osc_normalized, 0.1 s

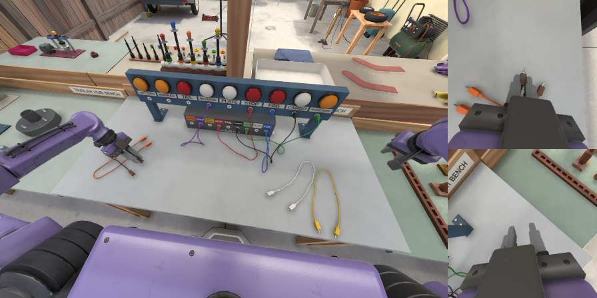R 471 -543 183, 39 -32 -86, -64 -77 0, 29. L 402 429 54, -11 -49 -87, -97 22 0, 12. Base. Head 7 56. Camera 120 9 624, 55 7 -83, 12 -99 0

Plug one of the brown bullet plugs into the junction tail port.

[0.000, 0.000, 0.000, 0.000, 0.000, 0.000, 0.38, 0.010, -0.085, 0.048, -0.005, -0.002, 0.111, 0.99, 0.000, 0.000, 0.000, 0.000, 0.000]
